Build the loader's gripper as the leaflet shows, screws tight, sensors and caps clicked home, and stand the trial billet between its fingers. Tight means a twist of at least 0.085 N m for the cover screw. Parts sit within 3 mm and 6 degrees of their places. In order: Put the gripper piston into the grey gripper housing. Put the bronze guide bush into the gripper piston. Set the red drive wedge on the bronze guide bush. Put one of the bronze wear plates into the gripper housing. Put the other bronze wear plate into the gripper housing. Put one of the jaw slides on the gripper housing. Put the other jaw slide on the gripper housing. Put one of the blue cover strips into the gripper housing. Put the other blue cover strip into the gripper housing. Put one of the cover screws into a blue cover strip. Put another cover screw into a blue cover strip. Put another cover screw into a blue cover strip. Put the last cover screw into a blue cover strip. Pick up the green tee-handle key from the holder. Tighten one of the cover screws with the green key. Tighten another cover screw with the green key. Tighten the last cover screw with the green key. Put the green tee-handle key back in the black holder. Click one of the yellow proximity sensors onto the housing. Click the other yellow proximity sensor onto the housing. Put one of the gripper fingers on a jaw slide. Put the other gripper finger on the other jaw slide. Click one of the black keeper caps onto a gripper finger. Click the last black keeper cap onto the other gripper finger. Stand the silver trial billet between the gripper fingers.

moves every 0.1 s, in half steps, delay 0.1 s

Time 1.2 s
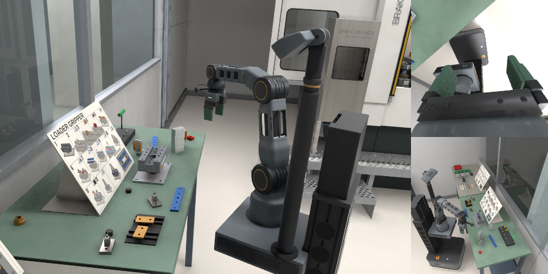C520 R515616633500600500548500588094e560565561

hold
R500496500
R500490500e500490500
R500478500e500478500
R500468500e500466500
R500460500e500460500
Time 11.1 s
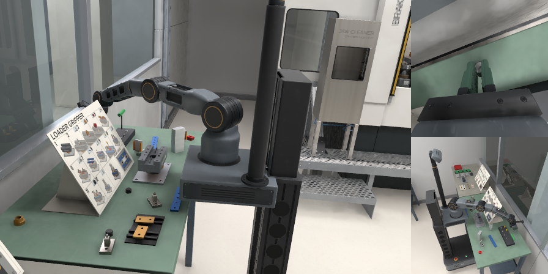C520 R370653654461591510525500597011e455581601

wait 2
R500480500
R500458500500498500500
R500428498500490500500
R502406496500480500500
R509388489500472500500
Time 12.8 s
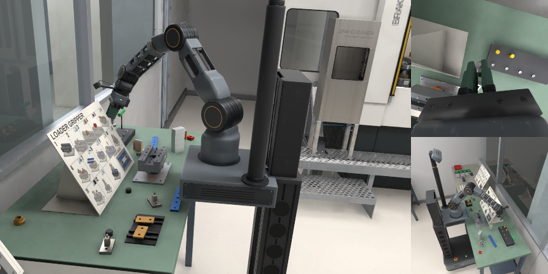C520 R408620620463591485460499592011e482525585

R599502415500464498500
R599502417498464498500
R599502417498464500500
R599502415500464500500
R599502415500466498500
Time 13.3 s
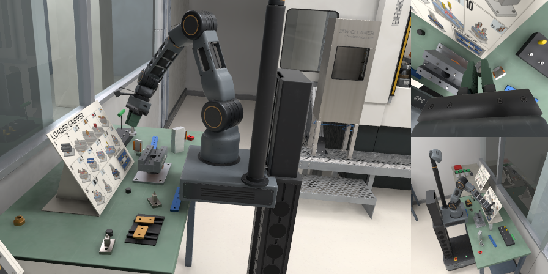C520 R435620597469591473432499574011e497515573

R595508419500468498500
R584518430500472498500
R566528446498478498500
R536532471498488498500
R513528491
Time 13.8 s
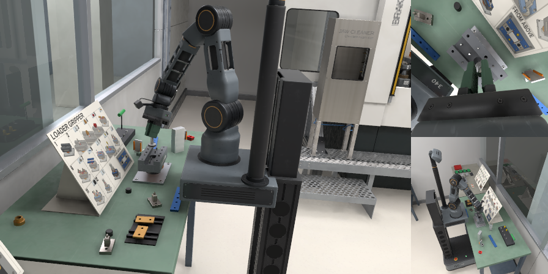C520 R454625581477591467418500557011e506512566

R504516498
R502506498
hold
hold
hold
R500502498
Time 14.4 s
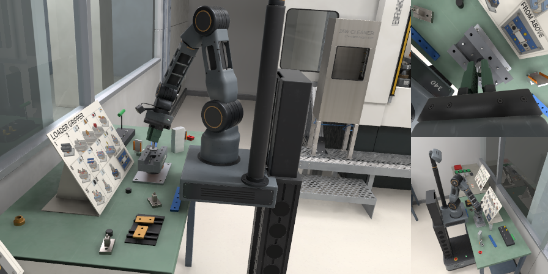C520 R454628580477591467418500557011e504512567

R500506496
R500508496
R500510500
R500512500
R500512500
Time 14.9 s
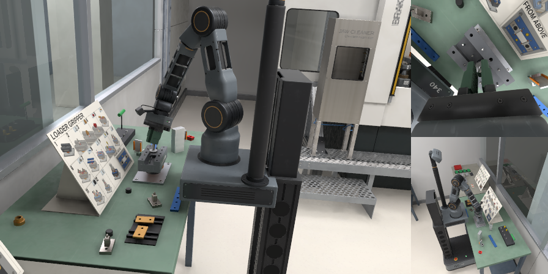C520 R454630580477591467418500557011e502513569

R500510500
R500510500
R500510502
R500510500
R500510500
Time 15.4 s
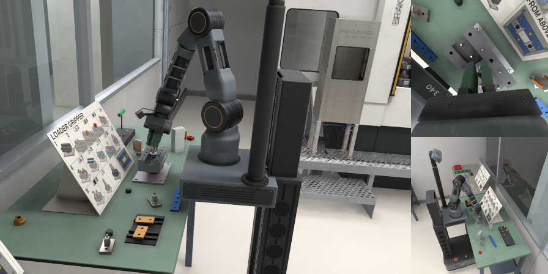C520 R454633580477591467418500557011e500514570

R500512500
R500512500
R500510502
R500510500
R500510500
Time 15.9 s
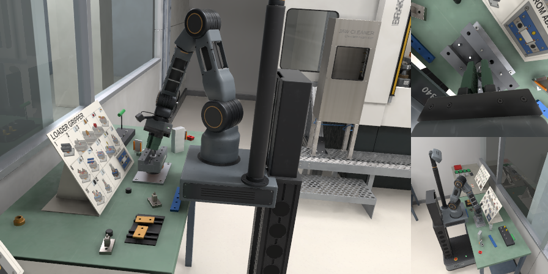C520 R454636580477591467418500557011e497515573

R500512500
R500512500500500500510
hold
hold
hold
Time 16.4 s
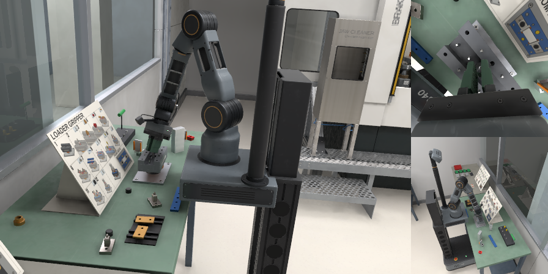C520 R454638580477591467418500557013e495516574

R500500500
hold
hold
hold
R500486500
R500474500
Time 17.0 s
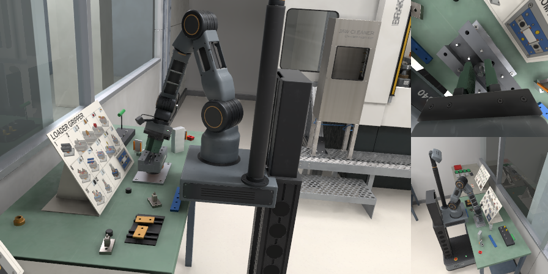C520 R454637580477591467418500557021e496515573

R502472500
R500476500
R500484500
R500492500
hold
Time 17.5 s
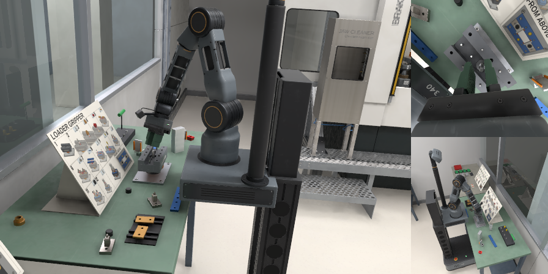C520 R454632579477592467418500557021e501513570

hold
hold
B504500500
B515500500
B525500500
B527500499
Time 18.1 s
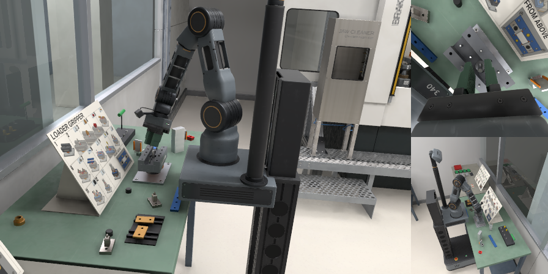C520 R451632580477591467418500557021e495513570

B517500499
hold
hold
hold
hold
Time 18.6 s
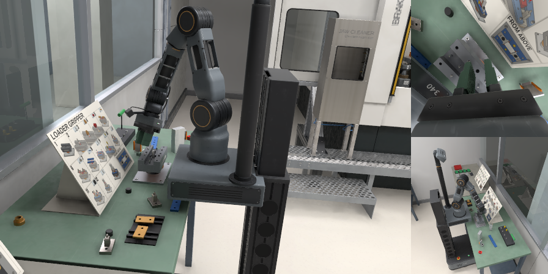C520 R444632580477591467418500557021e491513570

hold
hold
hold
R500482500500500500523
R500458500500498500500
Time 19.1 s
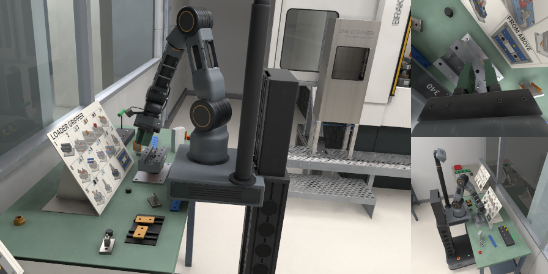C520 R444631580477591467418500557021e492513569

R500430500502494502500
R500408498504488504500
R495392492506482505500
R489386485508480505500
R471396462510478505500
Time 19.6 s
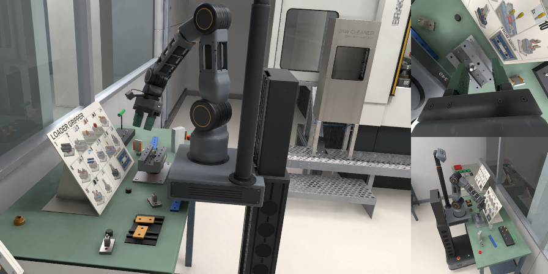C520 R444608579477592469413495549044e512510555

R451414440510476505500
R435440421510476503500
R428460412510476503500
R423478404510476505500
R421490402508476505500
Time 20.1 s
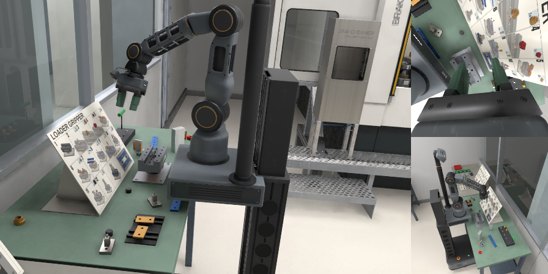C520 R428590561480595475405488528044e513510556

R419498403510476503500
R419500403510476503500
R421502400510478503500
R421502400512478503500
R421502400512478503500
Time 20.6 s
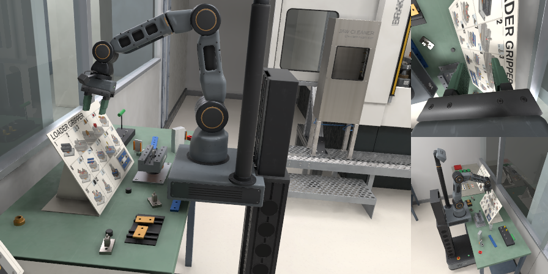C520 R407589535483597481401484505044e492512554

R419502401512478503500
R421504402512478501500
R421504400512476501500
R421506400512476501500
R421512404514478501500
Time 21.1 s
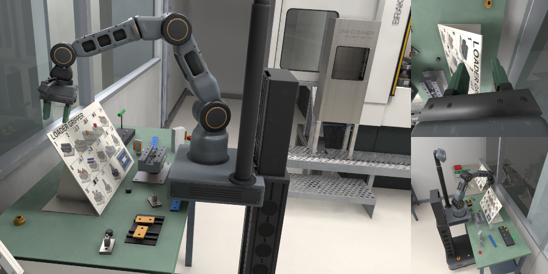C520 R385589509485598491403484483044e468523541

R428536410514480501500
R435564419514478501500
R450592438514478499500
R466614459516478499500
R480624476516480499500
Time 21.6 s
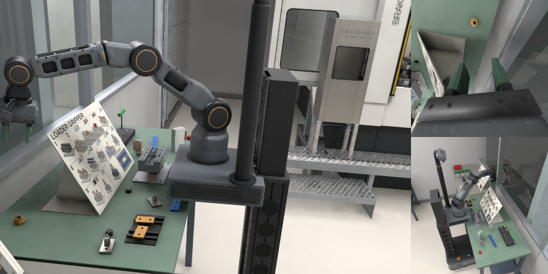C520 R368604490487599502408489462044e449548525

R489628487516480499500
R496630496516480499500
R498626500516480497500
R500614500512484497500
R500600500508490499500
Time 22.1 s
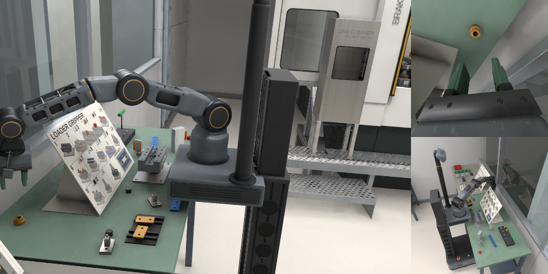C520 R366638488489598515416499445044e443567519

R500570502
R500544500502498500500
R500522500
R500510500
hold
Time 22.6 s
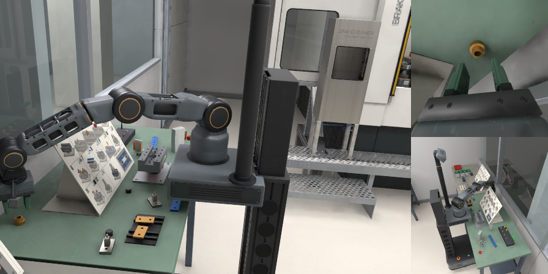C520 R366652488488598517419501442044e442575518

hold
hold
R502508500498500500493
R504518500
R502524500
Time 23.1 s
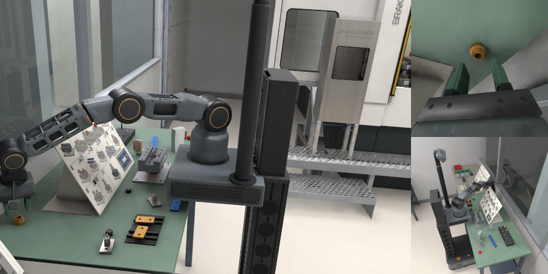C520 R367654488488598517418500442044e442575518

R500524498
R500520498
R500516500
R500508500
hold
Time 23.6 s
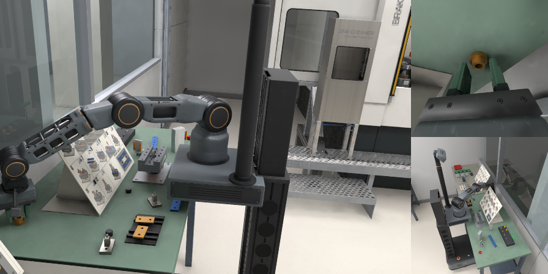C520 R367659487488598517418500442037e442579517

hold
R500500500500500500473
hold
hold
hold
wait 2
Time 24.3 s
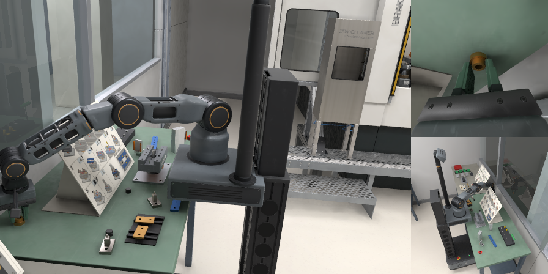C520 R367659487488598517418500442021e442579517

hold
hold
R500482502
R500460502500502500500
R500430500500508500500
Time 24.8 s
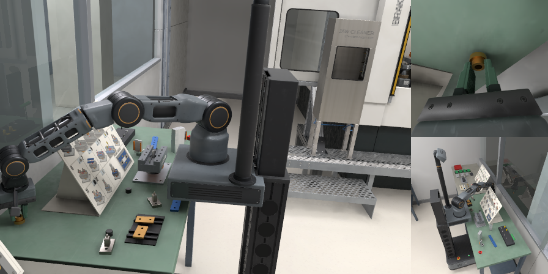C520 R367655487488598517418500442021e442576518

R502408500500514500500
R502390500500524500500
R504380502500532500500
R506378503500536500500
R510376505500538500500
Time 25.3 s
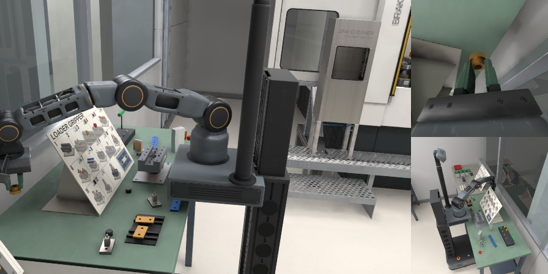C520 R367626488492598519407499463021e445563519

R517378511500540498500
R521378516500540498500
R524386524500538500500
R529396532500538500500
R540424547500536498500
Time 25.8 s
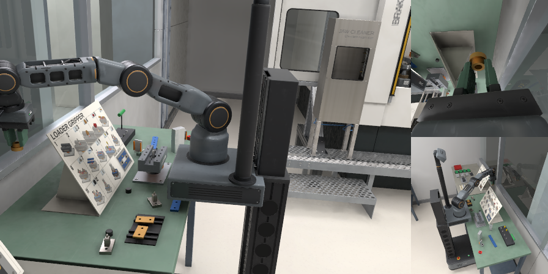C520 R373595493499598520400499499021e448552523

R551448560502532498500
R565464573502534500500
R575476582500536500500
R582486587500538498500
R584494591500538498500
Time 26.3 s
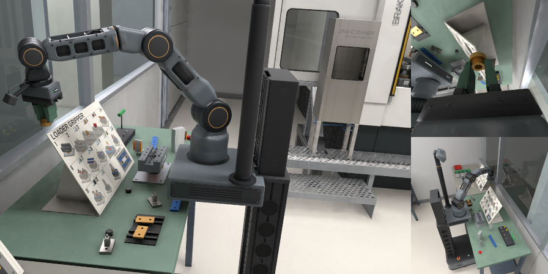C520 R391586512506598519405499532021e466526537

R584498591500538500500
R584500589500538500500
R584500589500538498500
R582500589500538498500
R582500589500538498500
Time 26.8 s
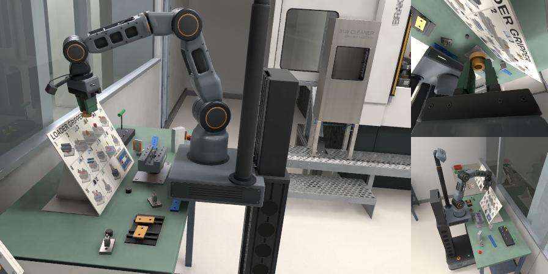C520 R414585536512598515422500563021e487513550

R584500589502538498500
R584500589502538500500
R582500589502538500500
R582500589500538498500
R582502591500538498500
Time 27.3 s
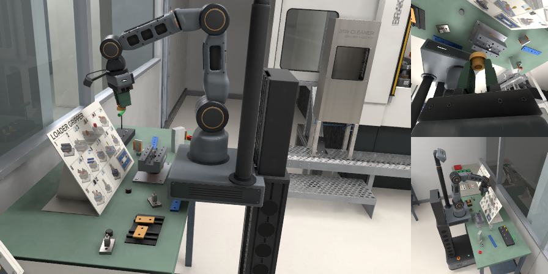C520 R437586560517598510450500586021e510510557

R580518587502538500500
R575540580502538500500
R560568565502538498500
R542592548500538498500
R527610532500536500500
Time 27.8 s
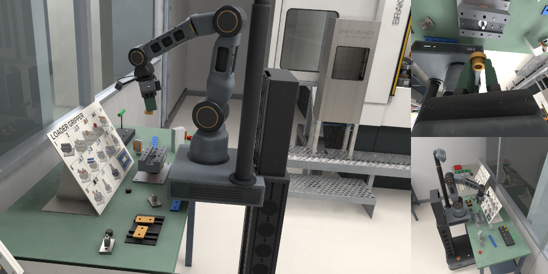C520 R456600579520598503483501599021e517510554

R516616521502536500500
R507612511502530500500
R500602504500522502500
R498580500500512502500
R498550500
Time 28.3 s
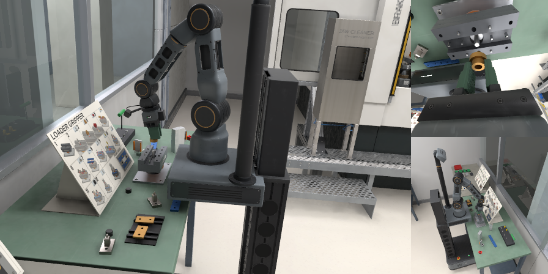C520 R458628582520598498508500600021e496511562

R500528500
R500512500
R500504500500502500500
hold
R498500500500500500500
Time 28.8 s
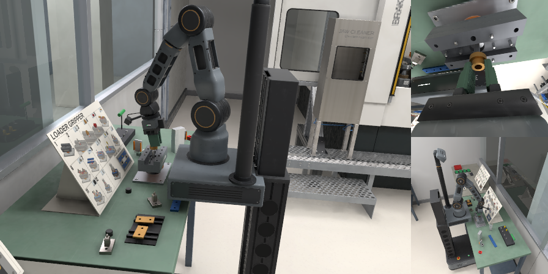C520 R458632582520598498508500600021e492512564

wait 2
R500502500
R500504498
R500506498
R500510498
R502512500
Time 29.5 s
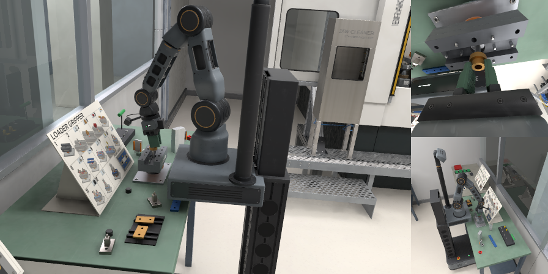C520 R458633581520598499508500600021e490512564

R500510500
R500510500
R500510500
R500510500
R500510500
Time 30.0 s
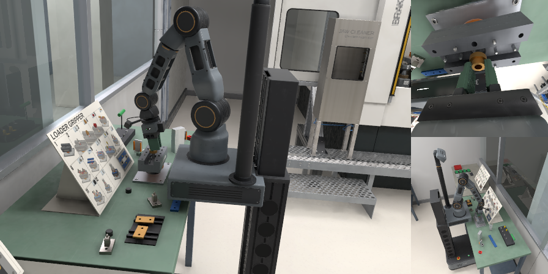C520 R458636581520598498508500600021e487513566

R500510500
R500510500
R500510500
R500510500500500500510
R500508500
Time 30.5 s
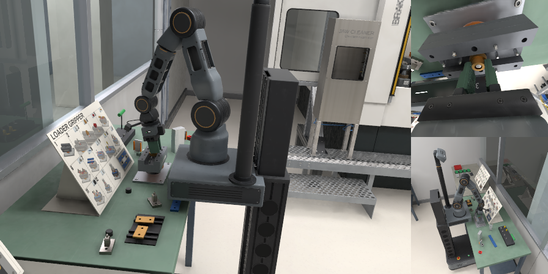C520 R458639581520598498508500600021e484515567

R500504500
hold
hold
hold
R498482502
